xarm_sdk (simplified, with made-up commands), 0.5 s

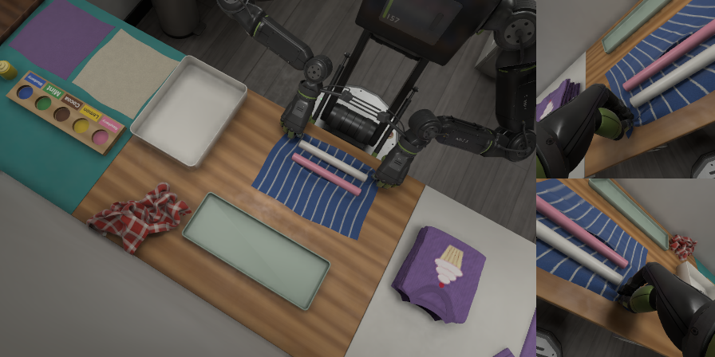R 400 -133 815, 0 3 -100, 100 -1 0, 0, tips 14 39 125, 22 49 125, 5 50 125, -13 47 122, -28 49 109. L 405 138 815, 1 -3 -100, -100 -1 -1, 0, tips 14 -36 123, 21 -46 124, 4 -45 124, -12 -47 122, -27 -49 110. Base. Camera 849 -14 1820, -26 -12 -96, -50 86 3
right.set_servo_cartesian([400.5, -133.2, 815.4, -179.9, -2.0, 89.6])
right.set_gripper_position(0)
right.move_thumb(14.0, 39.1, 124.8)
right.move_index(21.9, 49.2, 125.3)
right.move_middle(4.7, 50.2, 125.4)
right.move_ring(-12.7, 46.9, 121.8)
right.move_little(-27.6, 48.8, 108.7)
left.set_servo_cartesian([405.1, 137.7, 814.6, -179.7, -2.0, -89.6])
left.set_gripper_position(0)
left.move_thumb(13.7, -35.8, 122.8)
left.move_index(21.0, -46.4, 124.3)
left.move_middle(3.6, -44.9, 123.6)
left.move_ring(-12.1, -47.3, 122.0)
left.move_little(-27.2, -48.6, 109.6)
base.move(0.0, 0.0, 0.0)

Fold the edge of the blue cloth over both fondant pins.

right.set_servo_cartesian([400.3, -134.1, 818.9, -179.8, -2.0, 89.6])
right.move_thumb(21.1, 83.7, 97.7)
right.move_index(17.6, 24.3, 111.7)
right.move_middle(5.4, 36.5, 117.9)
right.move_ring(-12.7, 47.1, 121.7)
right.move_little(-27.3, 49.3, 109.2)
left.set_servo_cartesian([405.3, 138.1, 819.2, -179.7, -1.9, -89.6])
left.move_thumb(20.9, -73.1, 101.8)
left.move_index(18.0, -24.3, 111.5)
left.move_middle(5.3, -35.3, 118.3)
left.move_ring(-12.1, -47.5, 122.0)
left.move_little(-27.1, -48.6, 109.6)
base.move(0.1, -0.1, 0.0)
